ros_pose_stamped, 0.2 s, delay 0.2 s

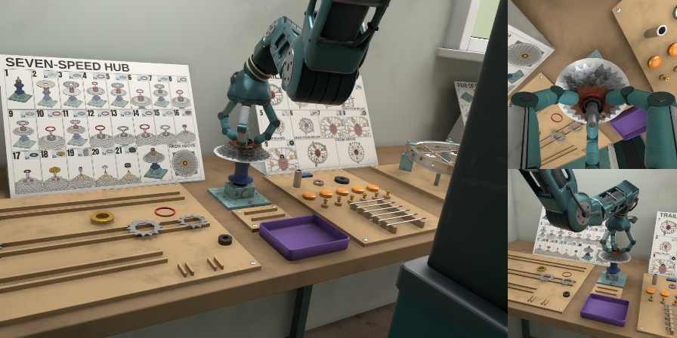R 563 -164 122, 0 0 -100, -93 -36 0, 45, tips 0 -31 137, 26 15 137, -27 15 137. Base. Camera -198 317 367, 79 -53 -32, -52 -84 11
pose: {position: {x: 0.5632, y: -0.1643, z: 0.1222}, orientation: {x: -0.826, y: 0.564, z: 0.001, w: 0.001}}
gripper: {position: 0.0450}
thumb: {thumb_x: 0.0000, thumb_y: -0.0310, thumb_z: 0.1369}
index: {index_x: 0.0264, index_y: 0.0153, index_z: 0.1368}
middle: {middle_x: -0.0268, middle_y: 0.0155, middle_z: 0.1366}
base: {forward: 0.0000, left: 0.0000, turn_left: 0.000}

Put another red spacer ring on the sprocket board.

pose: {position: {x: 0.5630, y: -0.1642, z: 0.1198}, orientation: {x: -0.825, y: 0.564, z: 0.000, w: 0.001}}
gripper: {position: 0.0377}
thumb: {thumb_x: 0.0000, thumb_y: -0.0249, thumb_z: 0.1367}
index: {index_x: 0.0224, index_y: 0.0122, index_z: 0.1366}
middle: {middle_x: -0.0228, middle_y: 0.0125, middle_z: 0.1365}
